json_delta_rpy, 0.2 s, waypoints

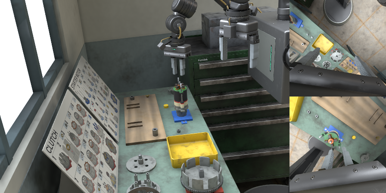R 449 -133 1001, 1 2 -100, 72 -69 -1, 28. L 319 272 1160, 0 0 -100, -47 88 0, 110. Base. Camera 637 1266 1490, -2 -92 -39, -99 6 -10

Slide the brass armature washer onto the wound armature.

{"right": {"position": {"x": 31.1, "y": -45.2, "z": -12.2}, "rotation": {"roll": 2.6, "pitch": -2.5, "yaw": 7.4}, "grip": 0.25}, "left": {"position": {"x": 1.1, "y": -1.3, "z": 0.1}, "rotation": {"roll": 0.1, "pitch": 0.1, "yaw": 0.0}}, "base": {"forward": 0.1, "left": 0.0, "turn_left": 0.0}}
